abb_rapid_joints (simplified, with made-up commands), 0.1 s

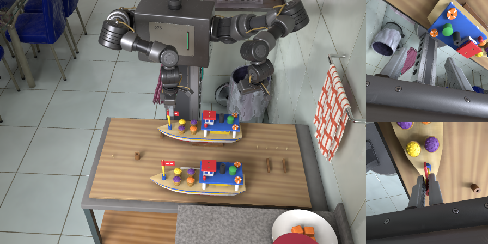R joints 113 -9 -107 96 -67 21 99, 439 58 162, 0 0 -100, 99 13 0, 8. L joints 141 45 -140 106 -80 52 -15, 404 377 275, -36 -17 -92, 49 -87 -2, 70. Torso joints 692. Base. Camera 1662 355 1328, -70 -14 -70, -19 98 -1
T_ROB_R: MoveAbsJ [113.4,-8.9,-106.7,96.3,-67.1,20.8,98.8], v10, fine, tool0;
T_ROB_R: g_MoveTo 8.0;
T_ROB_L: MoveAbsJ [140.9,44.6,-139.7,106.1,-79.7,52.1,-15.0], v10, fine, tool0;
T_ROB_L: g_MoveTo 70.0;
Set_torso [692.2];
Set_base [0.0,0.0,0.0];

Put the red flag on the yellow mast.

T_ROB_R: MoveAbsJ [113.4,-9.6,-106.6,95.8,-67.2,20.9,98.9], v30, fine, tool0;
T_ROB_R: g_MoveTo 9.0;
